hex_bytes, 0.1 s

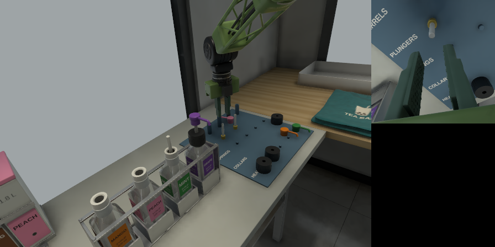R 92 389 725, -1 100 0, 94 1 35, 26. Base. Camera 500, -6 49 87, 99 13 0

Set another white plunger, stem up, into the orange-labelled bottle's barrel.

8207FE8A9800800800C0D800800800
